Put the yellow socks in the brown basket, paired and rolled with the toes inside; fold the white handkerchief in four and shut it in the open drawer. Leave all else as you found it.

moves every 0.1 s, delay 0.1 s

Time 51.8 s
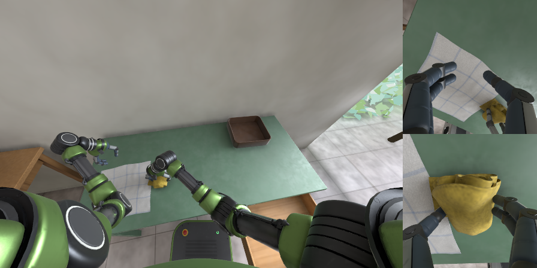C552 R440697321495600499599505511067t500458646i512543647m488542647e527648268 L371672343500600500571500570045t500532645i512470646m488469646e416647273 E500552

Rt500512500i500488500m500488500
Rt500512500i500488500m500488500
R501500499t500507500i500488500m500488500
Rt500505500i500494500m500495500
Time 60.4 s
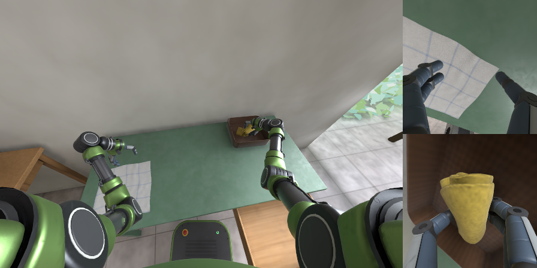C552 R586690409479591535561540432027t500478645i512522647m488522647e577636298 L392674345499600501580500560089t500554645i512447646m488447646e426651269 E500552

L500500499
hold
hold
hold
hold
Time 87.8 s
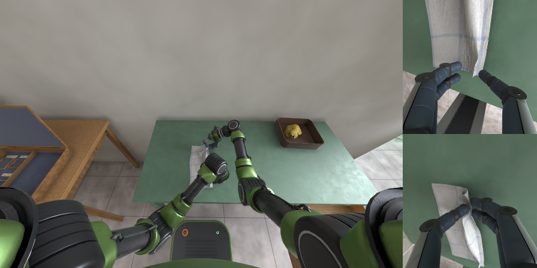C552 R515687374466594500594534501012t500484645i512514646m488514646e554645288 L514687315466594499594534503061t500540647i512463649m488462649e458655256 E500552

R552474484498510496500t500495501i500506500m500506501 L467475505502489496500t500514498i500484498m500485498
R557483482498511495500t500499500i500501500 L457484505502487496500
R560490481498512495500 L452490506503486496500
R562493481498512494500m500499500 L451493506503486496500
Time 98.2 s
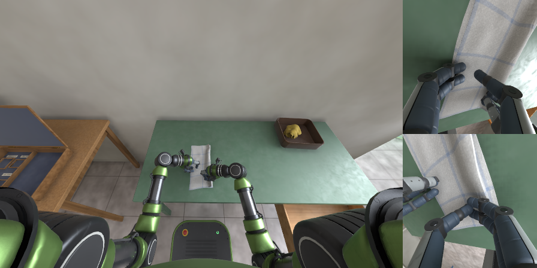C552 R509697322463592511589539476000t500497643i512504646m488504646e558655226 L490697339538592510589461524014t500516646i512485647m488485647e445657243 E500552

R526500468t500510494i500491495m500490495
R526497468t500518489i500484492m500484492 L500501499
R523487472m500484492 L500497499
R519471477t500516491 L500489499
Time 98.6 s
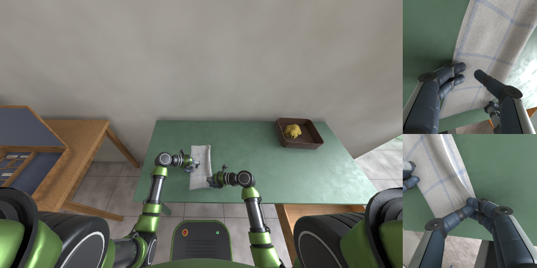C552 R518697312462592511589539476000t500500641i512502644m488501645e556652215 L489697339538592510589461524014t500516646i512485647m488484647e445657243 E500552

R513467484 L500486499i500496501m500498501
R507475491i500486493 Li500500499m500501500
Rt500516491 Li500503499m500502500
Rt500513493i500488494m500488494 Li500503499m500503499
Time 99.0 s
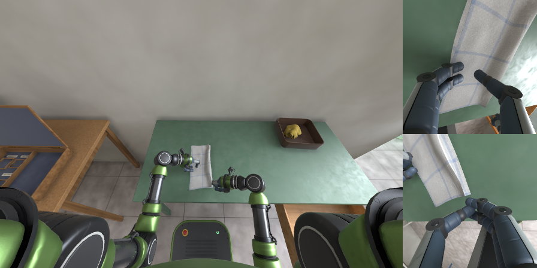C552 R522688307463592511589539476000t500500641i512501645m488501645e554651211 L490694339538592510589461524016t500516646i512482648m488483647e445657244 E500552

Rt500507496i500493496m500493496 L500499500
Rt500501499i500498499m500498499
Rt500495502i500503501m500503501
hold
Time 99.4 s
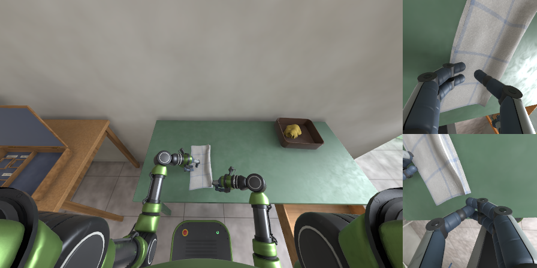C552 R522687307463592510589539476000t500499642i512503645m488502645e554651211 L490693339538592510589461524014t500516646i512484647m488485647e445657244 E500552

R500500499
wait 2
R511488494t500496501i500503501m500503501 L497478498500499501500t500508500i500493500m500492500
R523478493500502499500t500489502i500509501m500509501 L492460498500498501500t500517500i500484500m500484500
R537481508500504497500t500483502i500515501m500516501 L480457496499494503500t500524500i500477500m500476500
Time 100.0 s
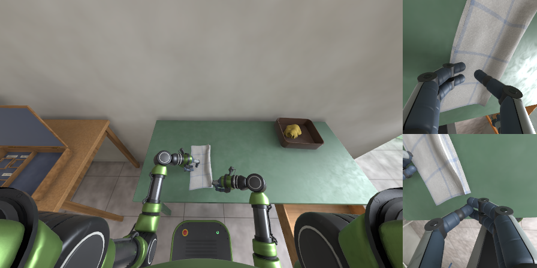C552 R524685306463592511589539476000t500496643i512505646m488504646e552651211 L489690339537592510589461524021t500520646i512481647m488482647e445657244 E500552

R545494527499507494500t500484502i500515501m500515501 L469470493497490505500t500527500i500473500m500473500
R552504543498509492500i500510501 L462483492495488506500t500524500i500476500m500475500
R555508547498509492500m500504500 L460489493495487507500i500484499
R559506546498510492500t500499500i500501500 L459492493495487507500
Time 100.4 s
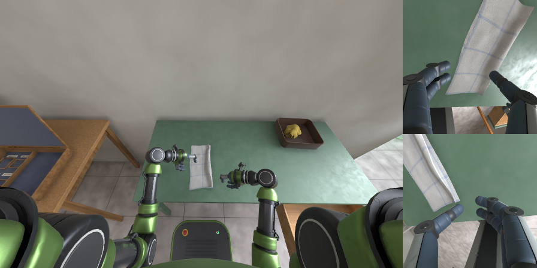C552 R539683316469594512589533468023t500479645i512520647m488520647e550655224 L479680337531594510588467535080t500549646i512453648m488452647e445657242 E500552

R561503543498510492500 L459492492495487507500
R564500538497510492500 L459491492496488507500
R566498535497510492500 L460491492496488507500i500499500
R568495531497510493500t500501501i500499500m500499500 L461492492496488507500
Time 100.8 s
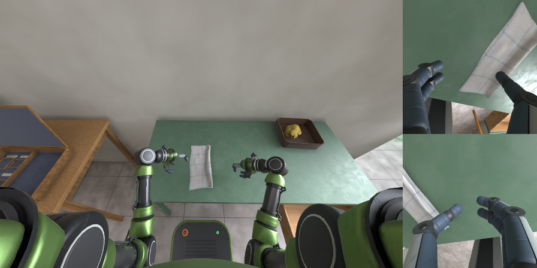C552 R560685330479597512587525457024t500479645i512520647m488520647e555657241 L465677335523597509584476549090t500554646i512448647m488447647e446657240 E500552

R570493527497510493500 L461493492496488507500
R571490522497510493500 L462493493496488506500
R572488518496510493500t500501500 L462492493495488506500
R572485514496510493500 L463492493495488506500
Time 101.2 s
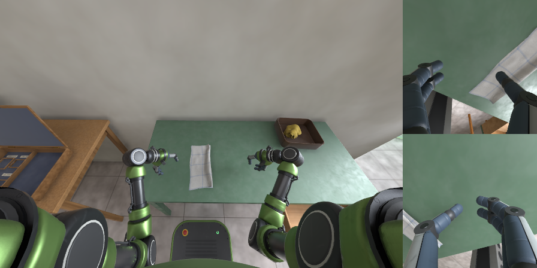C552 R584683339487599510583516446023t500479646i512519647m488519647e563656256 L451675332514599507577484562090t500554646i512447647m488447647e446657240 E500552

R572483510496510493500 L463492493496488507500
R572481506496510494500 L463493493496489507500
R572479502495510494500 L463493493496489507500
R572477498495510495500 L464492493496489506500
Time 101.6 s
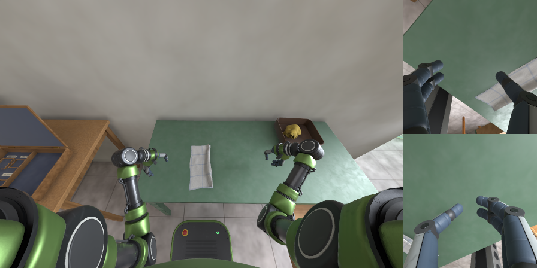C552 R609677343495600506577508436022t500480646i512519647m488519647e575652267 L438673330506600504569493572090t500554646i512447647m488447647e446657242 E500552

R567477495495510495500 L466493493496490506500
R547483495 L476495495497493504500
R524491496
R507496498
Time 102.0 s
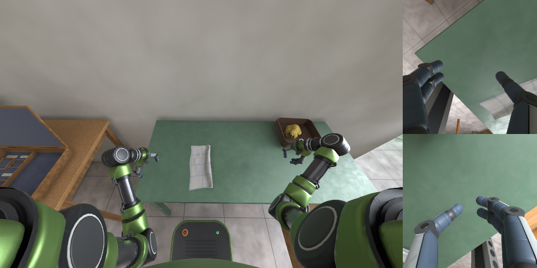C552 R629671341500600502570501429022t500480646i512519647m488519647e585647272 L428671328500600500561500579090t500554646i512447647m488447647e445657244 E500552

hold
L499500499
hold
hold
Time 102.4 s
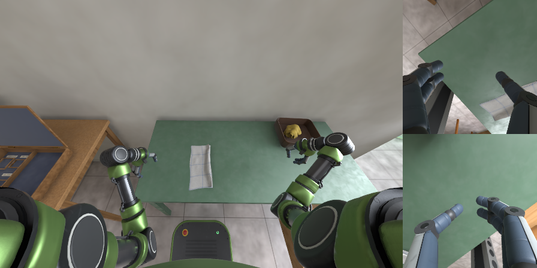C552 R630670341500600501570501429022t500480646i512519647m488519647e585647272 L428671328500600500560500580090t500554646i512447647m488447647e445657244 E500552

hold
B498496497
B495489493
B492481487
B489473482
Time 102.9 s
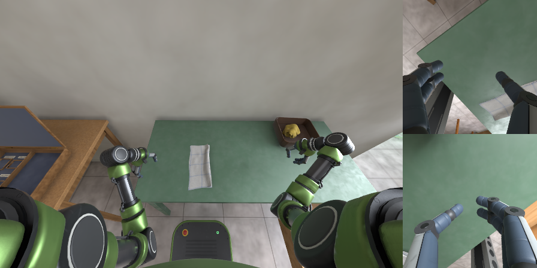C552 R631670341501600501570500429022t500480646i512519647m488519647e588647271 L429671328501600499561500580090t500554646i512447647m488447647e448657243 E500552

B485465477
B482458472
B479453468
B476449465
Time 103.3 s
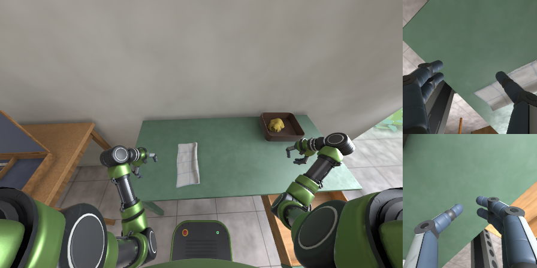C552 R631670341500600501570501429022t500480646i512519647m488519647e589647270 L428671328500600500561500580090t500554646i512447647m488447647e449657243 E500552

B474444462
B473440459
B472438457
B471437456
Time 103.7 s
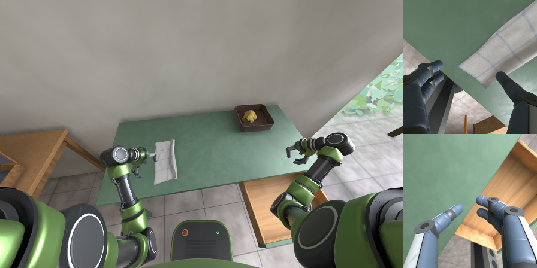C552 R631670341500600501570501429022t500480646i512519647m488519647e590647269 L428671328500600500561500580090t500554646i512447647m488447647e449657243 E500552

B470436456
B470436456
B471437457
B472439458
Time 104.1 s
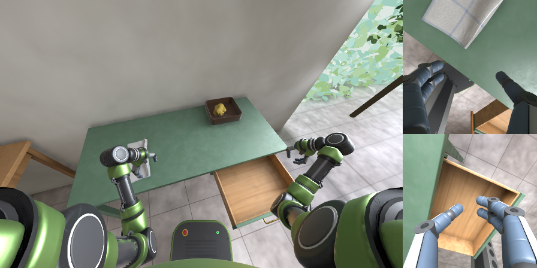C552 R630671341500600501570501429022t500480646i512519647m488519647e589647269 L428670328500600500561500580090t500554646i512447647m488447647e448657243 E500552

B474443461
B476447464
B479452467
B481457471
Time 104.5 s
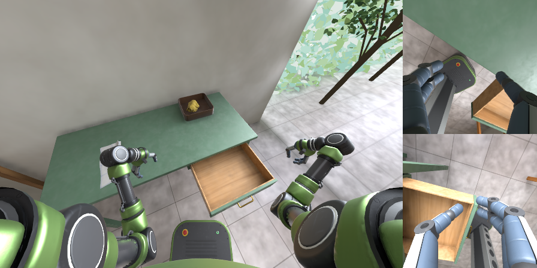C552 R630671341500600501570501429022t500480646i512519647m488519647e587647270 L427670328500600500561500580090t500554646i512447647m488447647e447657244 E500552

B484464475
B487471480
B491479485
B494486491
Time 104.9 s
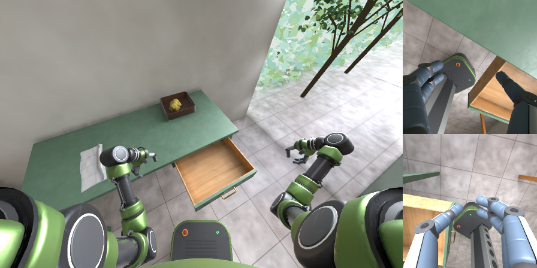C552 R629671342500600501570501429022t500480646i512519647m488519647e585647272 L427670329500600500560500580090t500554646i512447647m488447647e445657245 E500552

hold
hold
hold
hold
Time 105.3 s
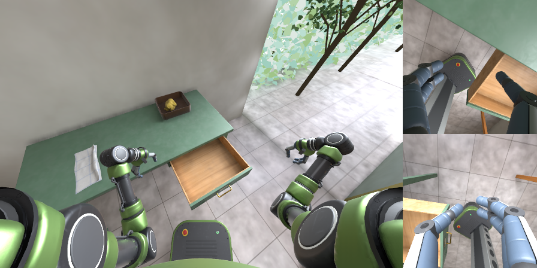C552 R630670342500600501570501429022t500480646i512519647m488519647e585647273 L427671329500600500560500580090t500554646i512447647m488447647e445657245 E500552

hold
hold
hold
hold
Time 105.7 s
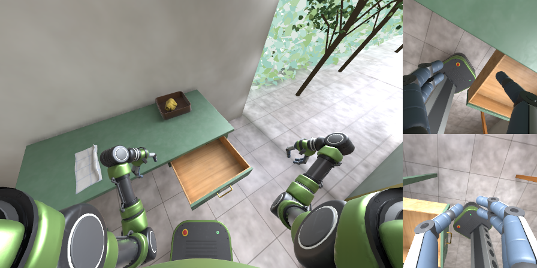C552 R630670341500600501570501429022t500480646i512519647m488519647e585647272 L428670328500600500561500580090t500554646i512447647m488447647e445657244 E500552

hold
L478500502500492500500
L457500504500484500500
L440500506500478500500
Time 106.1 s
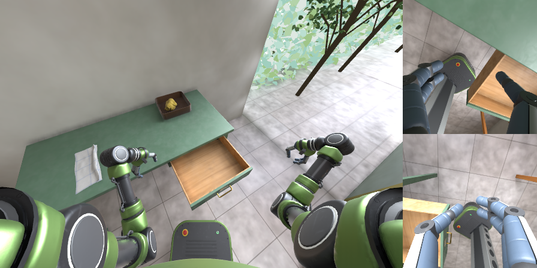C552 R630670341500600501570501429022t500480646i512519647m488519647e585647272 L425671329500600500557500582090t500554646i512447647m488447647e444657246 E500552

L435500507500476500500
L434500508500476500500
L434499508500475501500
L434499507500475501500
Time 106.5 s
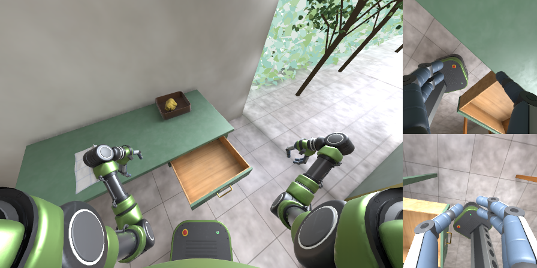C552 R630670341500600501570501429022t500480646i512519647m488519647e585647272 L403671332501600499533500595090t500554646i512447647m488447647e438656253 E500552

L434499507501475501500
L435500507501476501500
L435500507500476501500
L435500507500476501500
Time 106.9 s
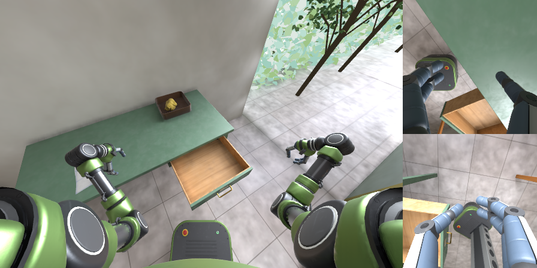C552 R630670341500600501570501429022t500480646i512519647m488519647e585647272 L381671334501600500504500600090t500554646i512447647m488447647e430654260 E500552

L435499507500476501500
L435499508500476501500
L435499508500476501500
L435500508500476501500
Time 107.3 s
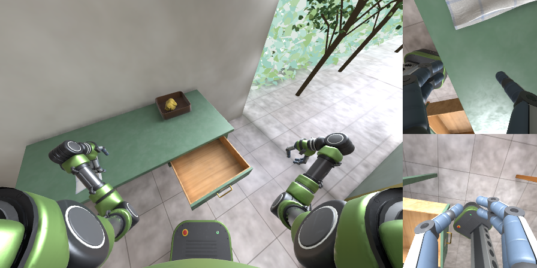C552 R630670341500600501570501429022t500480646i512519647m488519647e585647272 L359671337501600500476501597090t500554646i512447647m488447647e419650268 E500552

L436501507500477501500
L436504507500481501500
L437508507500485501500
L438514508499491500500
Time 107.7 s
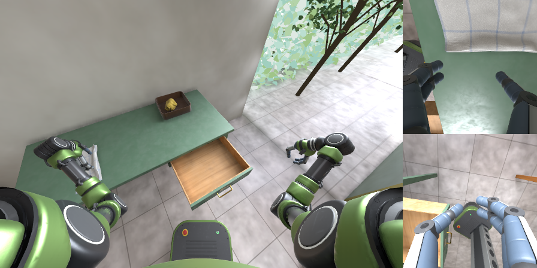C552 R630670341500600501570501429022t500480646i512519647m488519647e586647272 L337672340501600499452501588090t500554646i512447647m488447647e407643274 E500552

L442517507499495500500
L459513505499498500500
L479507502
hold
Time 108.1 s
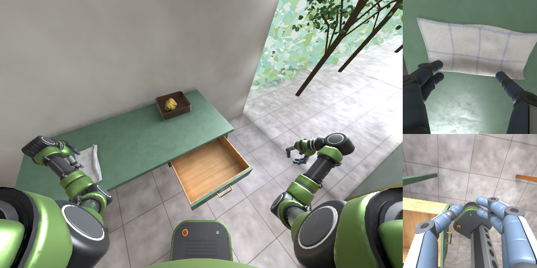C552 R631670341500600501570501429022t500480646i512519647m488519647e586647272 L320677342502600498446503584090t500554646i512447647m488447647e397635279 E500552

hold
hold
hold
hold
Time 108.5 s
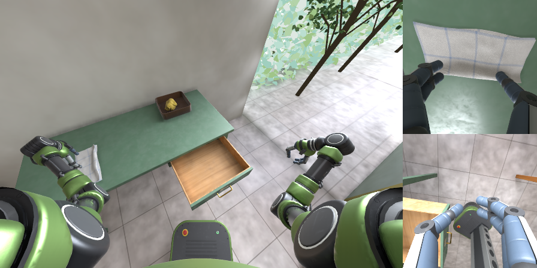C552 R630670341500600501570501429022t500480646i512519647m488519647e586647272 L319677342502600498447503584090t500554646i512447647m488447647e397635279 E500552

L501510503t500497500i500504500m500503500
L503521506i500505500m500504500
L504531509501501501500t500496500i500505500
L504535510t500496500i500505500m500504500
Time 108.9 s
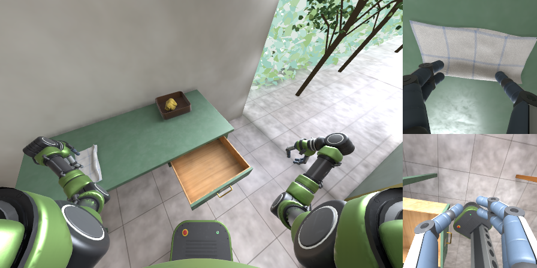C552 R630670341500600501570501429022t500480646i512519647m488519647e586647272 L319681344502600498447502585085t500552646i512451647m488450647e397635279 E500552

L504535509t500496500i500505500m500504500
L503532507501500501500t500496500i500505500m500504500
L502526504t500496500i500505500m500504500
L501521501t500496500i500505500m500505500
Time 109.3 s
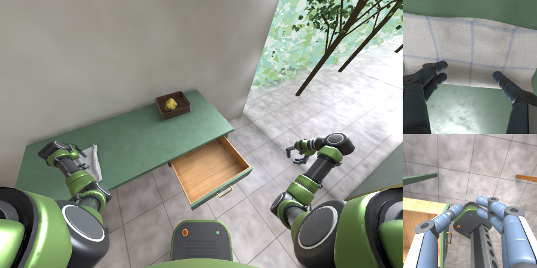C552 R630670341500600501570501429022t500480646i512519647m488519647e586647272 L320693347501600499447501585075t500547646i512456647m488454647e398635280 E500552

L501515500t500496500i500505500
L501510499t500496500i500505500m500505500
Lt500496500i500505500m500505500
L501503499t500495500i500505500m500505500
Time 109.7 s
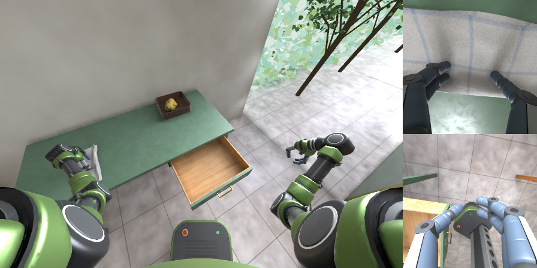C552 R630670341500600501570501429022t500480646i512519647m488519647e586647272 L320698348500600499447500585066t500543646i512461647m488458647e398635280 E500552

Li500505500m500505500
Lt500495500i500505500m500505500
Lt500495500i500505500m500505500
Lt500495500i500505500m500505500
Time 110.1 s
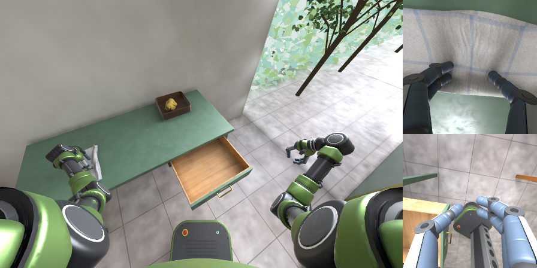C552 R630670341500600501570501429022t500480646i512519647m488519647e585647272 L320698348500600500447500585059t500540646i512466647m488462647e398635280 E500552

Lt500495500i500505500m500505500
Lt500495500i500505500m500505500
Lt500495500i500505500m500505500
Lt500495500i500505500m500505500
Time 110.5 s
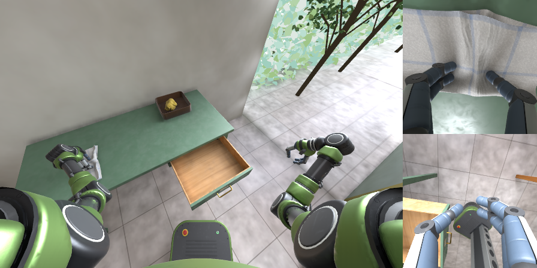C552 R630670341500600501570501429022t500480646i512519647m488519647e585647272 L320698348500600500447500585050t500536646i512470647m488467647e398635280 E500552

Lt500495500i500505500m500505500
Lt500495500i500505500m500505500
Lt500495500i500505500m500505500
Lt500495500i500505500m500505500
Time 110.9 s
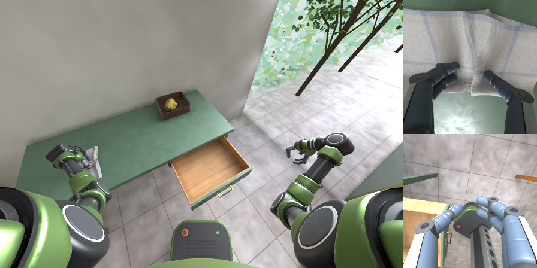C552 R630670341500600501570501429022t500480646i512519647m488519647e585647272 L320698348500600500447500585041t500532646i512475647m488472647e398635280 E500552

Lt500494500i500505500m500505500
Li500505500m500505500
Lt500494500i500505500m500505500
Lt500494500i500505500m500505500
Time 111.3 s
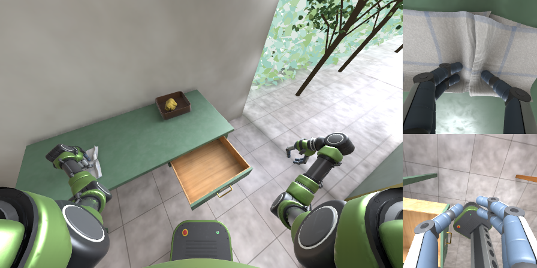C552 R630670341500600501570501429022t500480646i512519647m488519647e585647272 L320698348500600500447500585031t500527646i512481647m488477647e398635280 E500552

Li500505500m500505500
Lt500495500i500505500m500505500
L501504498t500495500i500505500m500505500
Lt500495500i500505500m500505500
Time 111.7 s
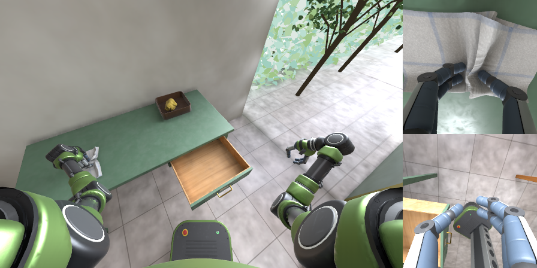C552 R630670341500600501570501429022t500480646i512519647m488519647e585647272 L320698348500600500447500585021t500522646i512486647m488482647e398635280 E500552

Lt500495500i500506500m500505500
Lt500495500i500506500m500505500
L501504498500500499500t500495500i500506500m500505500
L501502498t500495500i500506500m500505500
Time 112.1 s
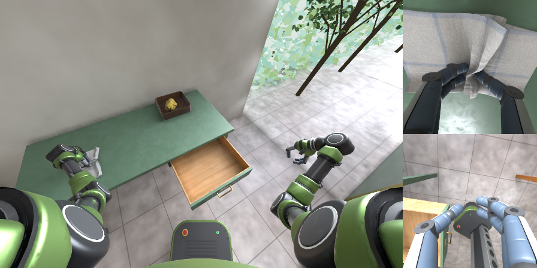C552 R630670341500600501570501429022t500480646i512519647m488519647e585647272 L320698348499600500447500585010t500517646i512491647m488488647e398635280 E500552

L501490498t500495500i500506500m500505500
L501476498t500494500i500506500m500506500
L500463499t500494499i500506499m500506499
L500459499t500493499m500506499
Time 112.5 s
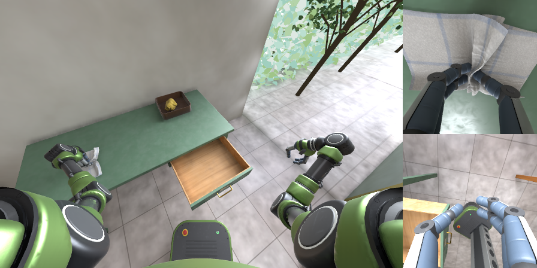C552 R631670341500600501570501429022t500480646i512519647m488519647e586647272 L321694348500600500447500585002t500513646i512496648m488492647e398636280 E500552

L501469498t500497499m500506499
Lm500506500
Lt500492497i500508497m500505498
Lt500482492i500514493m500511494
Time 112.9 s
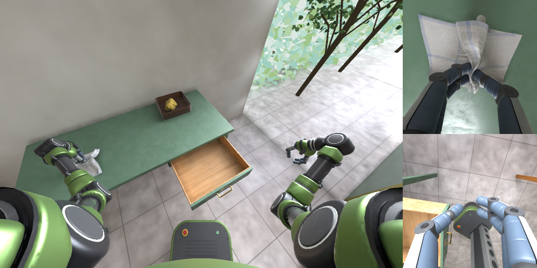C552 R630670341500600501570501429022t500480646i512519647m488519647e586647272 L320685347500600500447500585001t500513647i512496648m488495648e398636280 E500552

Lt500474486i500521489m500518489
Lt500472484i500523487m500520488
Lm500520489
hold
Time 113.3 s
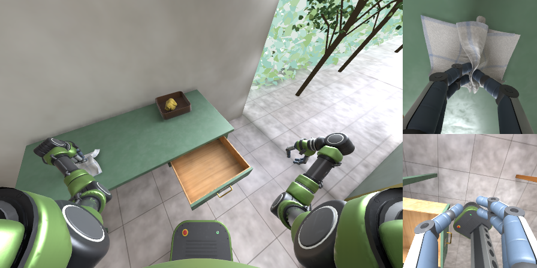C552 R630670341500600501570501429022t500480646i512519647m488519647e586647272 L321685347500600500447500585000t500512646i512496648m488495647e398635280 E500552

Lt500473485
L500498499
L502487499
L504471499
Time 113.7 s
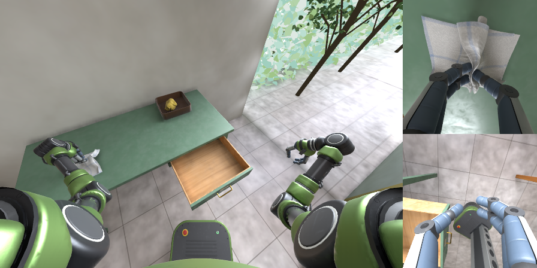C552 R630670341500600501570501429022t500480646i512519647m488519647e586647272 L321684347500600500447500585000t500512646i512496648m488495647e398635280 E500552

L507457499
L509450499
L516451498500502500500
L525456498500504500500
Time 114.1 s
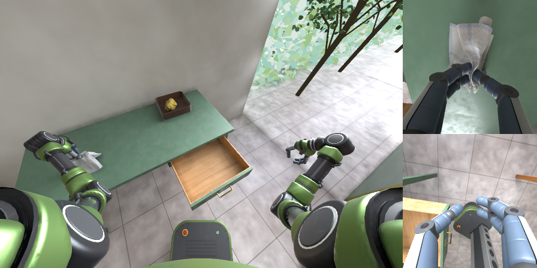C552 R630670341500600501570501429022t500480646i512519647m488519647e586647272 L323669347500600500448500585000t500512646i512496648m488495647e398635281 E500552

L537467497500507500500
L546479497500509500500
L553489496500511499500
L555495496500511499500
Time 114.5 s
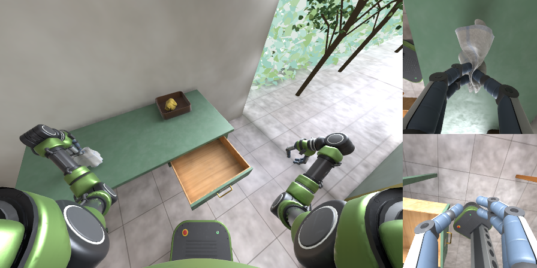C552 R630670341500600501570501429022t500480646i512519647m488519647e586647272 L337660347500600500456500590000t500512646i512496648m488495647e405640279 E500552

L556498496501512499500
L556500496501512499500
L557500496501512499500
L556500496500512499500
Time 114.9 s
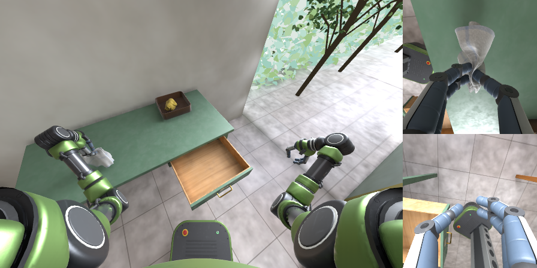C552 R630670341500600501570501429022t500480646i512519647m488519647e586647272 L356660346500600501469499595000t500512646i512496648m488495647e415646274 E500552

L543499497500509499500
L525499498
hold
hold
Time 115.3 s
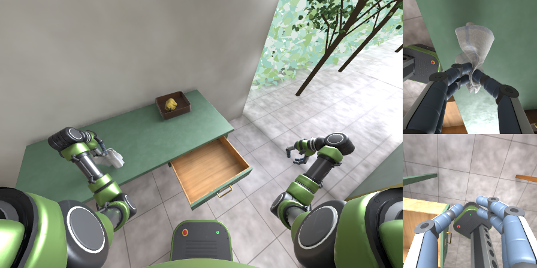C552 R630670341500600501570501429022t500480646i512519647m488519647e585647272 L367660345501600501476499597000t500512646i512496648m488495647e420649272 E500552

hold
hold
hold
hold
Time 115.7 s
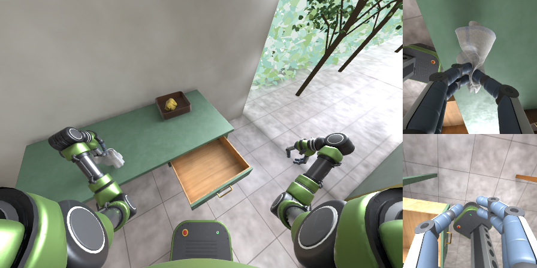C552 R630670341500600501570501429022t500480646i512519647m488519647e586647272 L367660345501600501476499597000t500512646i512496648m488495647e420649272 E500552

hold
hold
hold
hold
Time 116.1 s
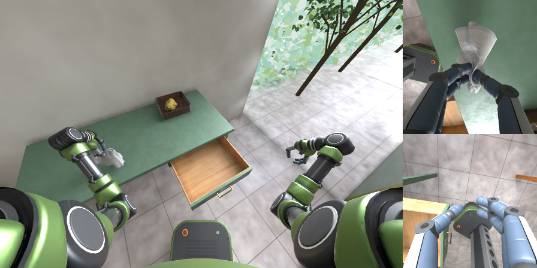C552 R630670341500600501570501429022t500480646i512519647m488519647e585647272 L367660345501600501476499597000t500512646i512496648m488495647e420649272 E500552

hold
hold
L526500497501507500500
L553501496501513500500
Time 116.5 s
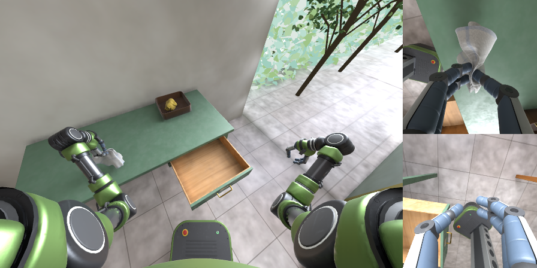C552 R630670341500600501570501429022t500480646i512519647m488519647e586647272 L369660345501600501478499597000t500512646i512496648m488495647e421649272 E500552

L574502495501517500500
L580501495501518500500
L582502495501519500500
L581502495501519499500
